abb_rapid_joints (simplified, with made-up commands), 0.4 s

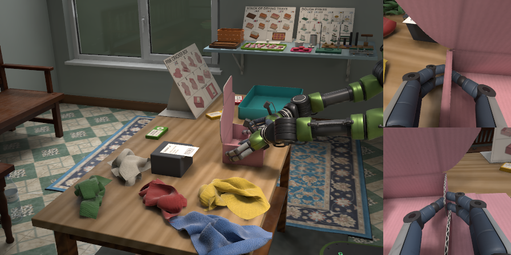R joints -9 -7 79 82 -33 14, 555 -94 826, 92 2 -39, 2 -100 -1, 0, tips 0 -9 144, 12 5 145, -12 4 145. L joints -7 -1 79 58 -40 41, 587 116 819, 83 3 -56, 0 -100 -5, 3, tips 0 12 142, 12 -9 143, -12 -8 143. Torso joints 668. Base. Camera 409 1473 1466, 21 -91 -37, -98 -22 -2
T_ROB_R: MoveAbsJ [-9.4,-6.9,79.4,82.4,-32.7,13.8], v10, fine, tool0;
T_ROB_R: g_MoveTo 0.0;
T_ROB_R: Set_thumb [0.0,-9.1,144.5];
T_ROB_R: Set_index [11.5,4.7,145.5];
T_ROB_R: Set_middle [-11.5,4.2,144.5];
T_ROB_L: MoveAbsJ [-6.8,-1.0,79.3,57.9,-39.7,40.8], v10, fine, tool0;
T_ROB_L: g_MoveTo 3.2;
T_ROB_L: Set_thumb [0.0,12.0,141.7];
T_ROB_L: Set_index [11.5,-8.9,143.4];
T_ROB_L: Set_middle [-11.5,-7.8,142.7];
Set_torso [668.3];
Set_base [0.0,0.0,0.0];

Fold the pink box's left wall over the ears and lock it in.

T_ROB_R: MoveAbsJ [-10.5,-1.3,72.7,83.0,-38.8,10.0], v100, fine, tool0;
T_ROB_R: Set_thumb [0.0,20.8,124.7];
T_ROB_R: Set_index [11.5,-19.8,132.0];
T_ROB_R: Set_middle [-11.5,-16.0,133.0];
T_ROB_L: MoveAbsJ [-4.5,-4.0,79.9,61.9,-33.1,36.9], v100, fine, tool0;
T_ROB_L: g_MoveTo 0.0;
T_ROB_L: Set_thumb [0.0,-9.4,129.2];
T_ROB_L: Set_index [11.5,8.5,135.0];
T_ROB_L: Set_middle [-11.5,8.0,136.0];
